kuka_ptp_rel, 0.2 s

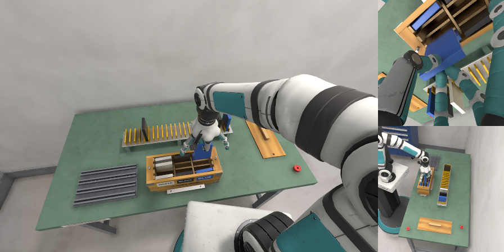R joints -29 -3 129 0 54 13, 382 180 247, -1 0 -100, 96 27 -1, 11, tips 0 -13 147, 89 -29 145, 8 11 147, -8 12 146, -89 -29 145. Torso joints 667. Base. Camera 16 196 826, 61 7 -79, 12 -99 0

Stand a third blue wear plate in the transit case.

PTP_REL {A1 0.64, A2 0.06, A3 0.37, A4 0.94, A5 -0.73, A6 -0.69}
GRIP(0.1)
